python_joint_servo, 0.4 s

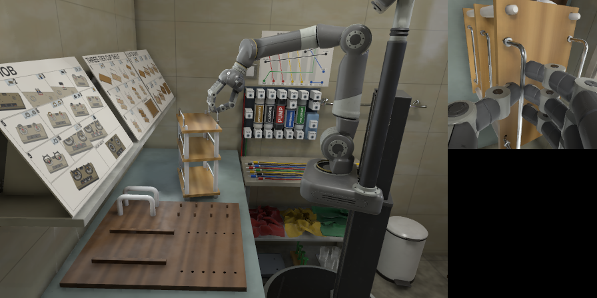R joints -7 -7 -10 110 4 63 -64, 561 49 382, 43 29 -86, 71 49 51, 0, tips 0 -13 175, 30 10 178, 0 10 178, -30 10 178. Torso joints 693. Camera 68 1226 647, 34 -88 -33, -93 -37 3
arm.servo_j([-0.120, -0.125, -0.181, 1.916, 0.074, 1.103, -1.126])
arm.gripper.move(0.000)
arm.move_thumb(0.000, -0.013, 0.175)
arm.move_index(0.030, 0.010, 0.178)
arm.move_middle(0.000, 0.010, 0.178)
arm.move_ring(-0.030, 0.010, 0.178)
torso.move(0.693)

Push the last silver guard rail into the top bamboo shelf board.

arm.servo_j([-0.122, -0.133, -0.184, 1.950, 0.121, 1.036, -1.137])
arm.move_thumb(0.000, 0.006, 0.165)
arm.move_index(0.030, 0.000, 0.173)
arm.move_middle(0.000, -0.002, 0.173)
arm.move_ring(-0.030, -0.001, 0.173)
